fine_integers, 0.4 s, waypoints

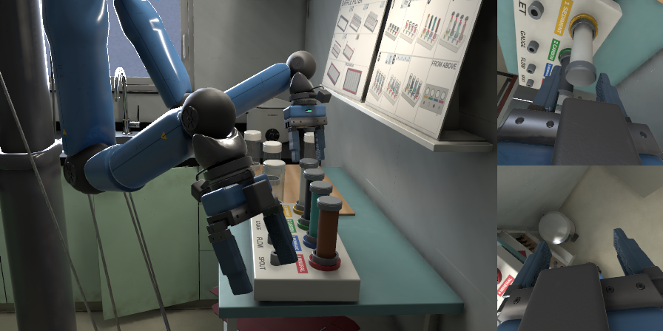R 376 -485 178, 34 -32 -88, -68 -73 0, 94. L 535 24 196, 7 -33 -94, 98 19 1, 53. Base. Camera 310 -1028 486, 7 96 -28, 100 -7 2
37635,-48550,17762,26857,-10522,6702,9400,53464,2422,19608,18211,22017,-3029,5306,0,0,0

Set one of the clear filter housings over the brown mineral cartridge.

37606,-48547,17762,26857,-10522,6704,9400,52762,3868,20538,19922,20248,-1822,5806,-5,17,1
